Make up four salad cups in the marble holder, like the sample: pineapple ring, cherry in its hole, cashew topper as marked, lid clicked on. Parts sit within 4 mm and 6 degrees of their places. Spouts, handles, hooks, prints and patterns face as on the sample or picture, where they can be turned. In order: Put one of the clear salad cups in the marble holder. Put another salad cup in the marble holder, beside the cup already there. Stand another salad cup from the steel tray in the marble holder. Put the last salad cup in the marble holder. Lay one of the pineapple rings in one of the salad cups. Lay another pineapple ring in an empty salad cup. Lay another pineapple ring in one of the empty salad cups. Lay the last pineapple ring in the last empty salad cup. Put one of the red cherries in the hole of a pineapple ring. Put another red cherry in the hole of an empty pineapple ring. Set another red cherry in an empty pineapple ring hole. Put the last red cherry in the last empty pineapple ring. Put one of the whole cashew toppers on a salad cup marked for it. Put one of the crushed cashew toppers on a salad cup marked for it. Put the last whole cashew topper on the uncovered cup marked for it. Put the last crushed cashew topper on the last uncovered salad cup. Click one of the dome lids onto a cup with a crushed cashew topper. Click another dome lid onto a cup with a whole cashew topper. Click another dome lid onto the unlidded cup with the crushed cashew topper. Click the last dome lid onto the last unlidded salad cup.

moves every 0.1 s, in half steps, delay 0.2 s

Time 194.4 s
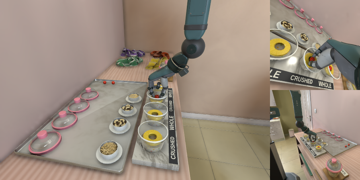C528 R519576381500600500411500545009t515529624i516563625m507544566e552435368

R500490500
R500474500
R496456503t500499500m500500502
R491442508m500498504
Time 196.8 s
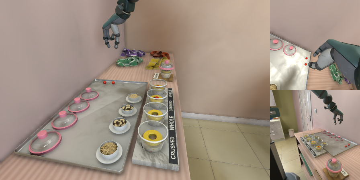C528 R469530421500600500414500552015t515526624i515568625m507543574e558427372

B532500500
B544500501
B547500501
B541500501
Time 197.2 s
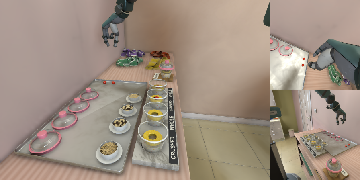C528 R466530433500600500414500552015t515526624i515568625m507543574e554427384

R501496496500500500500 B529500500
hold
hold
hold
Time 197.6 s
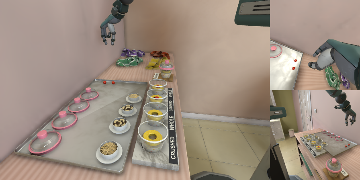C528 R462530446500600500414500552015t515526624i515568625m507543574e551427396

hold
hold
hold
hold
